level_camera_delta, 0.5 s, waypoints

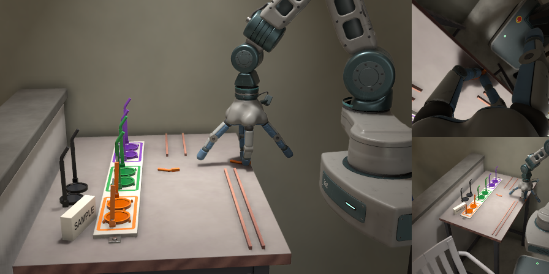R 100 476 1301, 0 100 0, 9 0 -100, 2, tips 0 -10 158, 114 0 146, 0 11 158, -115 0 145. Base. Camera 494, 0 31 95, 100 0 0

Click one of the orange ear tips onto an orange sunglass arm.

R515501501500500500498t500503499i500500499m500496498r500500500
